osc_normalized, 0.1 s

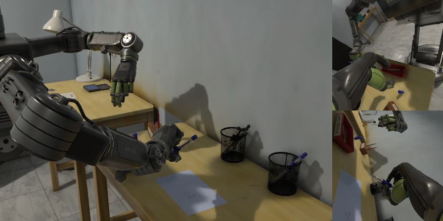R 433 -297 122, 78 20 -59, 19 82 53, 2, tips 18 33 107, 19 55 108, 6 45 63, -10 43 56, -22 42 51. L 394 45 183, -7 -3 -100, 63 78 -7, 44, tips 15 -19 124, 24 -76 126, 6 -79 125, -10 -40 66, -22 -39 60. Base. Camera -32 -1092 564, 45 83 -33, 88 -48 -2

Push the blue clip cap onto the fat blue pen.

[-0.013, 0.034, 0.021, 0.154, 0.088, -0.033, 1.00, 0.000, 0.000, 0.000, 0.000, 0.000, 0.000, 0.000, 0.000, 0.000, 0.000, 0.000, 0.000, 0.000, 0.000, 0.000, 0.049, 0.004, -0.078, 0.014, -0.002, 0.144, 0.20, 0.000, -0.020, 0.000, 0.000, 0.015, 0.001, 0.000, -0.017, 0.000, 0.000, 0.000, 0.000, 0.000, 0.000, 0.000, 0.000, 0.000, 0.000]
